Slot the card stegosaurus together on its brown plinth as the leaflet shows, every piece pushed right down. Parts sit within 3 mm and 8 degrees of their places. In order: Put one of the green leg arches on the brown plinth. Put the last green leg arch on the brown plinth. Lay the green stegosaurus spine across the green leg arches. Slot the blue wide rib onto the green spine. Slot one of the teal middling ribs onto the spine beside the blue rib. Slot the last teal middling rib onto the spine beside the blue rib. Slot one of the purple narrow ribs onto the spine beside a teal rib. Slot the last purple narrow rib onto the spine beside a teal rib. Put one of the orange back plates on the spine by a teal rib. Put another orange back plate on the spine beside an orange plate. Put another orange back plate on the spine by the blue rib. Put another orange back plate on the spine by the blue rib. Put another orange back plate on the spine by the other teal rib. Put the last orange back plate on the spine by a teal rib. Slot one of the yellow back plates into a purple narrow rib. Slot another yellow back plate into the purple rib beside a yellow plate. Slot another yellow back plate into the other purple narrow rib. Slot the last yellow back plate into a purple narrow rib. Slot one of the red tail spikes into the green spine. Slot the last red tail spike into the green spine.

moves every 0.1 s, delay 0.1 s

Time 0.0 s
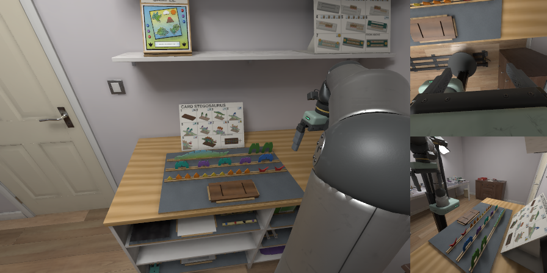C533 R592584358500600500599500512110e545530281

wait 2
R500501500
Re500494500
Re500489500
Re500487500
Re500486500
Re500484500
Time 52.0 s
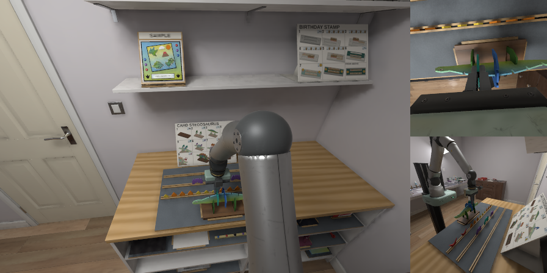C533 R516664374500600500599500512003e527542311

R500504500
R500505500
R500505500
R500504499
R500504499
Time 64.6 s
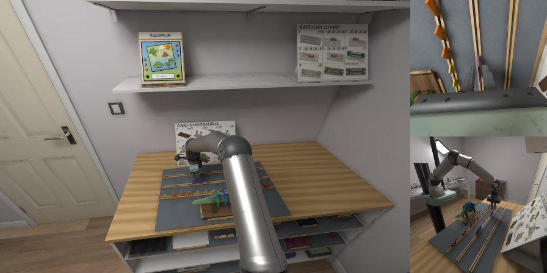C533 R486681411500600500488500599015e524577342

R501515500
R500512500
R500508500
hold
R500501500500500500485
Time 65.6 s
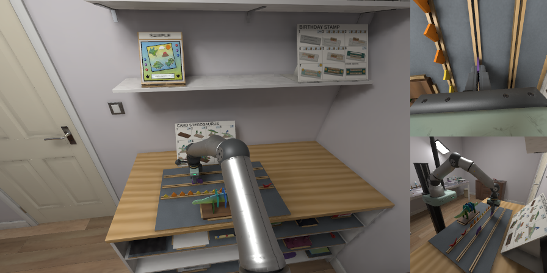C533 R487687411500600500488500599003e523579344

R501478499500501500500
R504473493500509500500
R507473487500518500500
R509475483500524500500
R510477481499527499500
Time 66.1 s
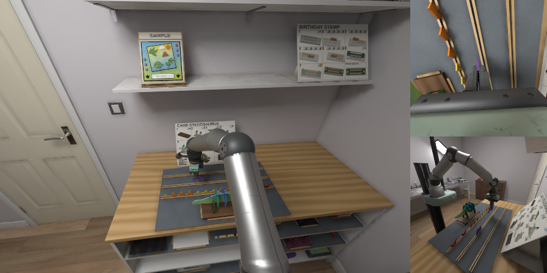C533 R489673406500600501513499599003e524567337

R510479480499527500500
R511480480499527500500
R512480479499527500500
R512481478500527500500
R513481477500528500500
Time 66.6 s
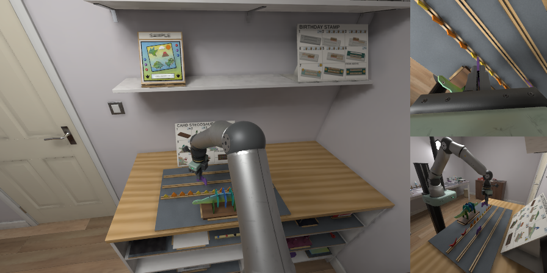C533 R496662394500600500561500579003e525553324

R513482476499528500500
R513484475499527500500
R514486475500527499500
R515491473500527499500
R514498473499526500500
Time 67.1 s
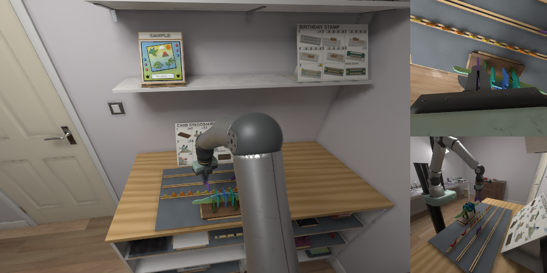C533 R503654380500600501593499536003e525542310

R511509479499522500500
R508517486500516500500
R504517494500508500500
R501512498
R500507500
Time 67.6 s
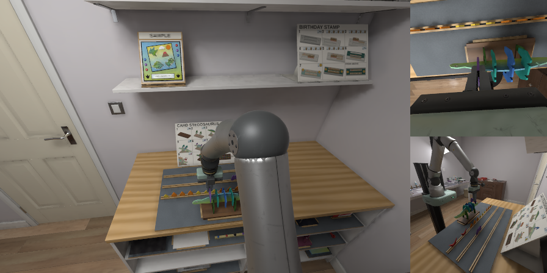C533 R507661373500600500599500512003e525541309

R500503500500500500500
hold
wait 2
R499501500
R499503500
R500504500
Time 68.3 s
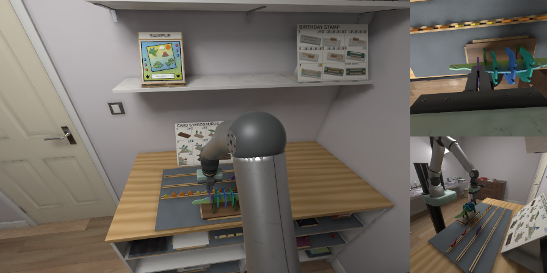C533 R507662373500600500599500512003e524542309

R500505500
R500505500
R500505500
R500505500
R500505500
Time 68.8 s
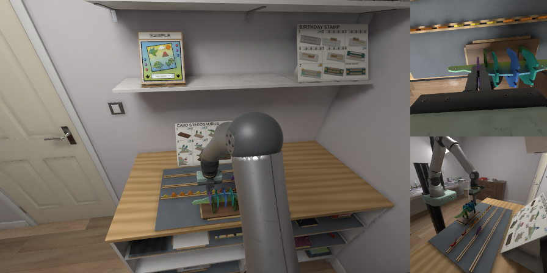C533 R507665373500600500599500512003e524543311

R500505500
R500505500
R500505500
R500505500
R500504500
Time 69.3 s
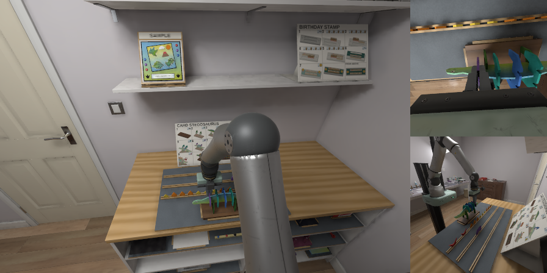C533 R507668373500600500599500512003e524544313

R500504500
R500504500
R500504500
hold
hold
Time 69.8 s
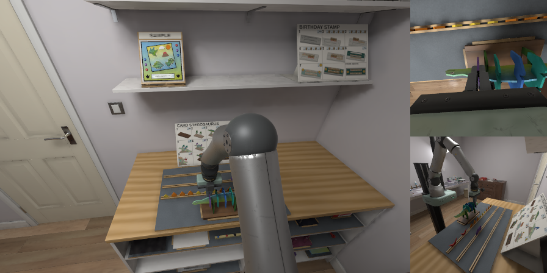C533 R507669373500600500599500512003e523545314

hold
R500501500500501500512
hold
hold
hold
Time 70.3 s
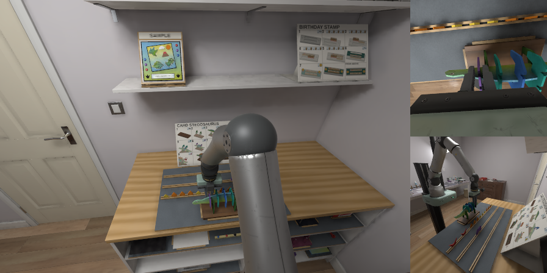C533 R507670373500600500599500511015e523545314

R500498500
R500488500
R502478501500498500500
R508475508500491500500
R514477517500483500500
R519485523500477500500
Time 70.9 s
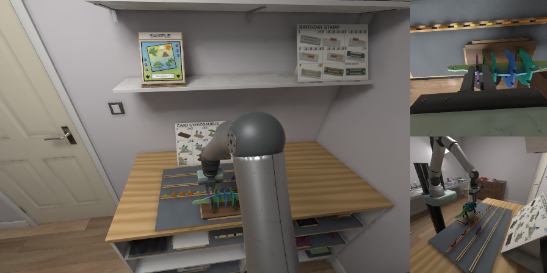C533 R509660376500600500598500521015e527542310

R523493526500473500500
R525500528500472500500
R525504529500472500500
R525506529500472500500
R525508528500472500500
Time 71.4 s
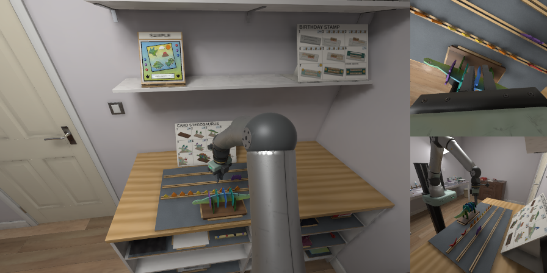C533 R522658391500600500574500567015e537548320

R525510528501472500500
R525511528501471500500
R524513528500472500500
R524516528500472500500
R524519527501472500500
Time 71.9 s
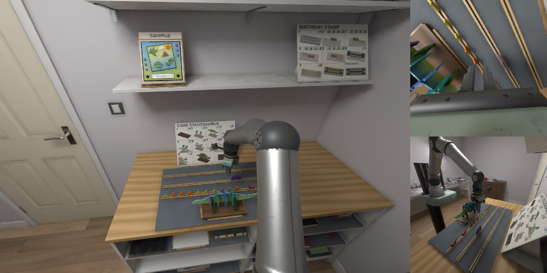C533 R536665407500600499528501596015e548561332

R522521525501473500500
R517523520500479500500
R513524514500486500500
R507519508501493500500
R502513503
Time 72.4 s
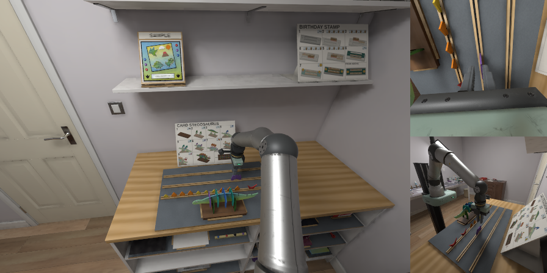C533 R546677418500600499489501599015e554574340

R500506500
hold
R500500500
hold
R500501500500499500500
R500505500
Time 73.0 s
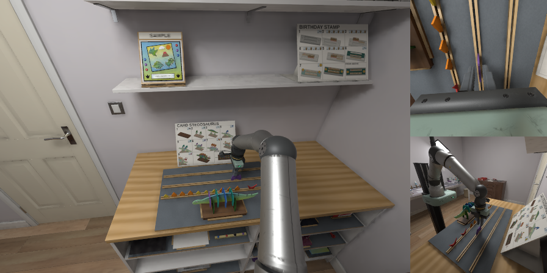C533 R546679418500600500488500599015e554575340

R500510500
R500514500
R500515500
R500512501
R500508500
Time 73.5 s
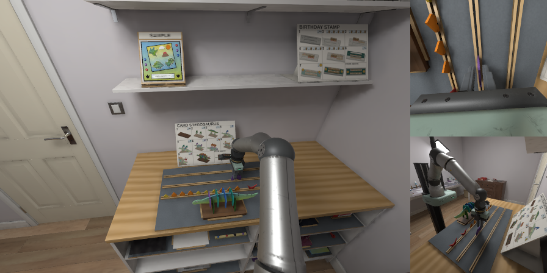C533 R546686418500600500488500599015e555579342

R500503500
R500501500500500500485
hold
hold
hold
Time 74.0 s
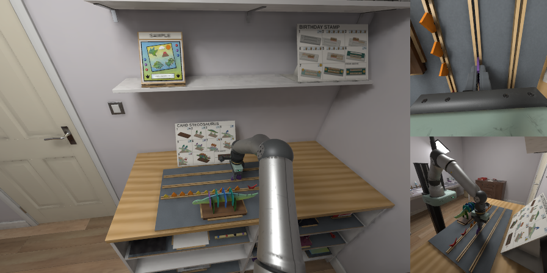C533 R546687418500600500488500599003e555579343

R500498500
R500488500
R500477499500502500500
R500473494500509500500
R499474489500518500500
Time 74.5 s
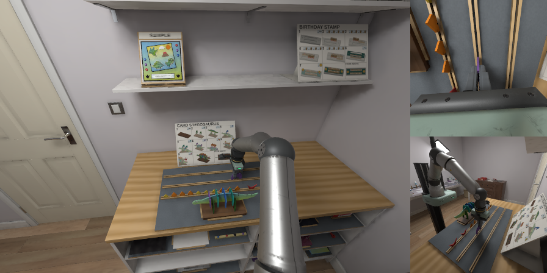C533 R546680418500600500491500600003e554574340

R498476484499524500500
R498479481499526500500
R499481480500527500500
R499481478500527500500
R498482477499527500500
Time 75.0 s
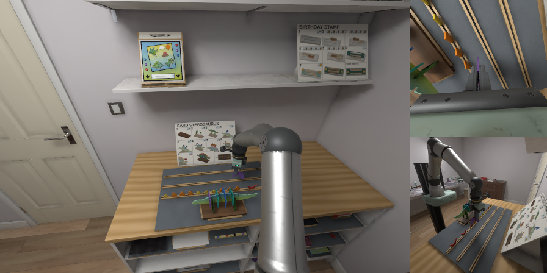C533 R545668408500600501538500592003e549559330

R498483477499527500500
R498484476500527500500
R497485474500527500500
R498486473499528500500
R498488473499528500500
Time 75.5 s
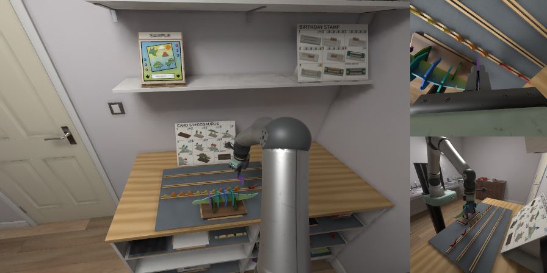C533 R544659394500600501580500560003e544547318

R498491472499527500500
R497495472500526500500
R498503475500522500500
R499511480499517500500
R500514489499509500500
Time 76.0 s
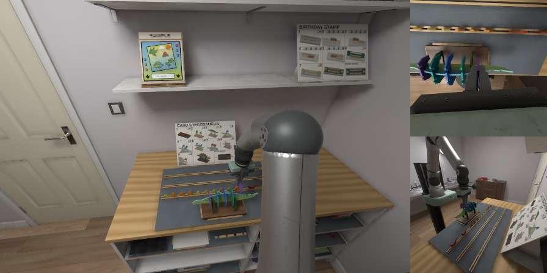C533 R543657379500600500599500517003e539541310

R499512496
hold
R500502500
hold
hold
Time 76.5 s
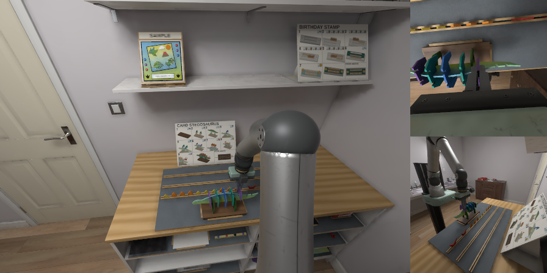C533 R543661377500600500599500512003e539542311

hold
R500501501
R499503501501500500500
R499505500
R500505499
R500505500
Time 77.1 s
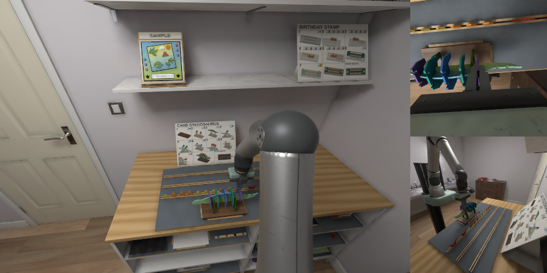C533 R543663377500600500599500512003e539542311

R500505500
R500505500
R500505500
R500505500
R500505500
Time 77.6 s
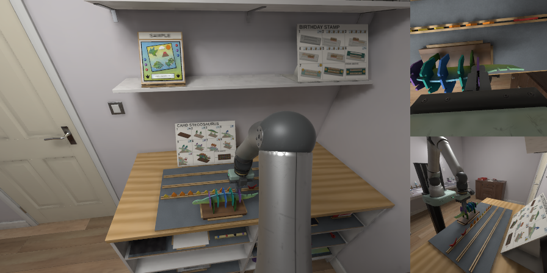C533 R543666378500600500599500512003e539543313

R500505500
R500505500
R500505500
R500505500
R500504500
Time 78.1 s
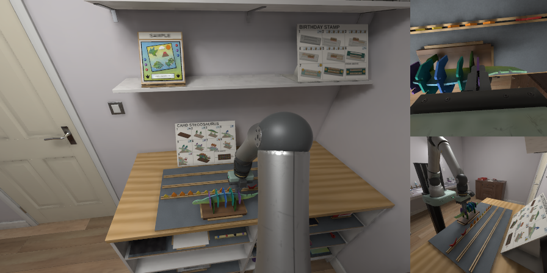C533 R543669378500600500599500512003e539545315

R500503500
hold
hold
hold
R500501500500500500512
hold
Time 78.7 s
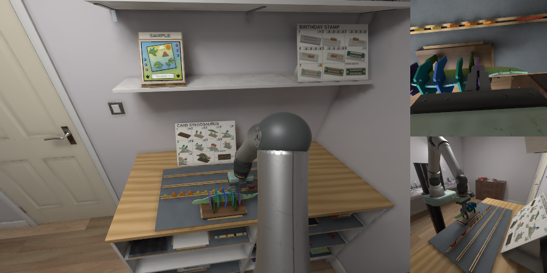C533 R543669378500600500599500512005e539545315

hold
hold
R500494500
R500483500
R495473500500497500500
